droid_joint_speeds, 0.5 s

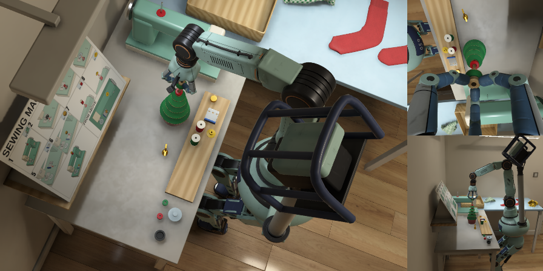R joints 13 -5 113 2 62 23, 350 -79 282, 0 -1 -100, 81 -59 1, 16, tips 0 -19 132, 13 8 131, -12 7 132. Torso joints 227. Base. Camera 233 579 1637, -1 -36 -93, -93 -35 14

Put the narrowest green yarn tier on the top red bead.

[-0.01, 0.05, 0.08, 0.00, -0.13, 0.01, 0.99, 0.000, 0.000, 0.000, 0.000, 0.000, 0.000, 0.000, 0.000, 0.000, 0.000, 0.000, 0.000, 0.000]
